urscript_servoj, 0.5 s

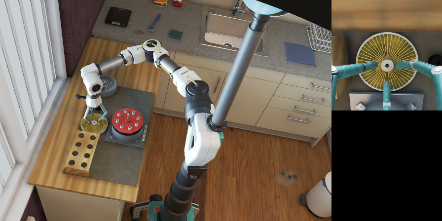R joints 77 63 -88 92 -97 80 -22, 511 -339 66, 0 0 -100, -63 -78 0, 41, tips 0 -27 199, 23 13 199, -23 13 199. Torso joints 479. Base. Camera 387 828 1610, -14 -62 -77, -99 5 14
servoj([1.3421, 1.1038, -1.5366, 1.5975, -1.6870, 1.4006, -0.3915])
rq_move(195)
set_thumb([0.000, -0.027, 0.199])
set_index([0.023, 0.013, 0.199])
set_middle([-0.023, 0.013, 0.199])
set_torso([0.479])
set_base([0.000, 0.000, 0.0000])

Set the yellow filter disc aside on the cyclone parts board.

servoj([1.2976, 1.0888, -1.5476, 1.5659, -1.7064, 1.3477, -0.4022])
set_index([0.024, 0.014, 0.199])
set_middle([-0.023, 0.013, 0.200])
